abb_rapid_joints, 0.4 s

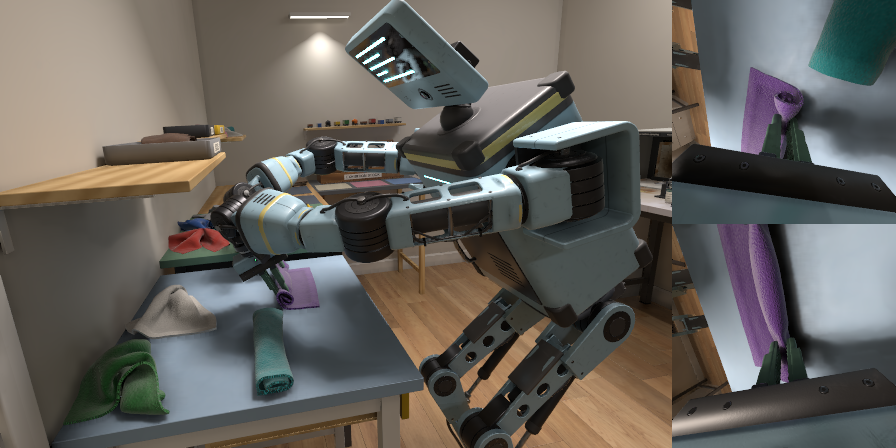R joints 130 32 -113 72 -54 85 -55, 548 -207 795, -39 22 -89, 92 0 -40, 10. L joints 112 -8 -76 39 93 -103 -40, 550 -48 794, -41 -10 -91, 91 -1 -41, 9. Torso joints 308. Base. Camera 571 801 1162, -18 -95 -25, -98 20 -5
T_ROB_R: MoveAbsJ [130.2,32.3,-113.5,72.1,-53.7,85.1,-54.9], vmax, fine, tool0;
T_ROB_R: g_MoveTo 10.2;
T_ROB_L: MoveAbsJ [112.3,-8.2,-75.9,39.4,92.9,-103.0,-40.2], vmax, fine, tool0;
T_ROB_L: g_MoveTo 9.2;
Set_torso [308.3];
Set_base [0.0,0.0,0.0];

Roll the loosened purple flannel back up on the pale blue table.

T_ROB_R: MoveAbsJ [130.0,32.1,-113.4,71.6,-53.7,85.3,-55.2], vmax, fine, tool0;
T_ROB_R: g_MoveTo 7.9;
T_ROB_L: MoveAbsJ [112.3,-8.4,-75.9,38.7,92.8,-103.0,-40.8], vmax, fine, tool0;
T_ROB_L: g_MoveTo 38.8;
Set_base [0.0,-0.1,0.0];
